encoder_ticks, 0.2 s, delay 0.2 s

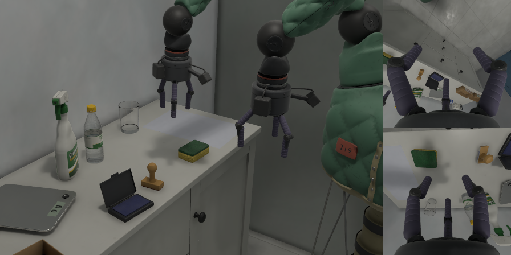R joints 18 27 12 94 -31 44 39, 524 -367 182, 1 -4 -100, 57 82 -2, 68. L joints -24 35 16 94 -26 46 44, 495 -18 208, 0 0 -100, 0 100 0, 102. Torso joints 287. Camera 1171 713 708, -50 -76 -42, -84 54 2
2248,2351,2180,3118,1697,2550,2492,68,1775,2441,2229,3123,1755,2577,2545,102,287

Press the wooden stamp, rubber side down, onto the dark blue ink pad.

2165,2528,2174,2924,1690,2600,2787,68,1775,2441,2229,3122,1756,2577,2545,102,287
